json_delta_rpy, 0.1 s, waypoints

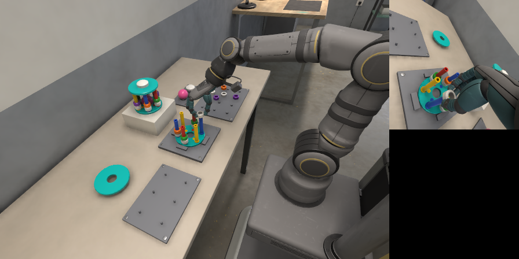R 407 -19 117, -1 0 -100, 85 52 -1, 18, tips 13 23 105, 18 54 106, 3 55 106. Base. Camera 163 454 545, 36 -63 -68, -90 -44 -7

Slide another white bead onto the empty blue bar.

{"arm": {"position": {"x": -0.2, "y": -0.2, "z": 0.1}, "rotation": {"roll": 0.3, "pitch": -0.2, "yaw": -0.4}, "grip": 0.04, "thumb": {"thumb_x": -1.0, "thumb_y": 7.1, "thumb_z": -2.1}, "index": {"index_x": -0.1, "index_y": -4.1, "index_z": -1.3}, "middle": {"middle_x": 0.5, "middle_y": -3.9, "middle_z": -1.6}}, "base": {"forward": 0.2, "left": 0.2, "turn_left": 0.0}}
